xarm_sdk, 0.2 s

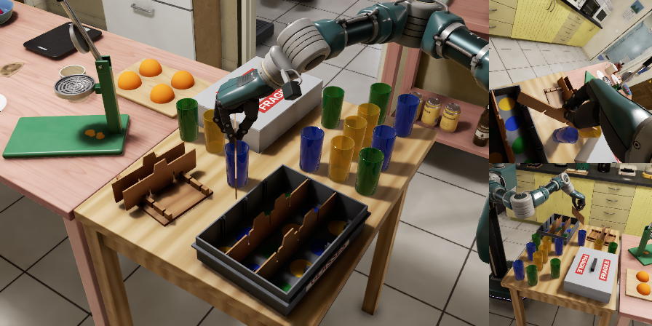R 568 6 215, 9 0 -100, 88 46 8, 0, tips 14 40 124, 24 51 126, 4 52 124, -10 42 57, -20 38 54. Camera 130 726 832, 39 -67 -63, -87 -50 0
arm.set_servo_cartesian([567.6, 5.9, 215.2, 175.3, 2.5, 117.3])
arm.set_gripper_position(0)
arm.move_thumb(13.9, 39.7, 124.1)
arm.move_index(24.2, 50.5, 125.8)
arm.move_middle(4.1, 52.3, 124.2)
arm.move_ring(-9.7, 41.8, 56.9)
arm.move_little(-20.3, 38.4, 53.9)

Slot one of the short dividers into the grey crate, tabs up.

arm.set_servo_cartesian([542.6, -2.2, 210.8, 175.3, 2.4, 126.3])
arm.move_thumb(19.0, 70.9, 107.9)
arm.move_index(18.3, 32.4, 117.0)
arm.move_middle(5.1, 40.5, 117.6)
arm.move_ring(-10.0, 41.3, 56.7)
arm.move_little(-19.6, 38.8, 54.2)
